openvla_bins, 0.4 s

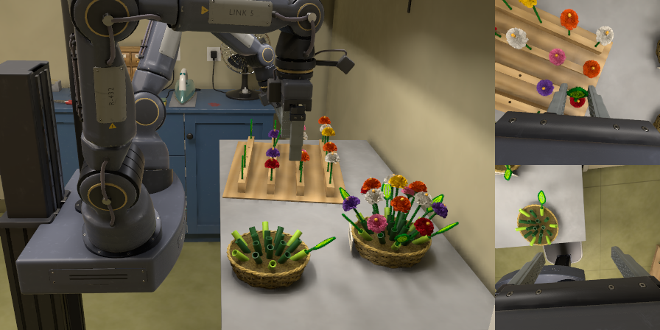R 78 -42 922, -2 93 38, 5 38 -92, 110. L 117 -136 1604, 36 86 37, 21 31 -92, 32. Base. Camera 1512, 2 -93 -38

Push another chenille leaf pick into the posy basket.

128 128 128 128 128 128 255 152 162 63 122 101 143 1 128 128 128
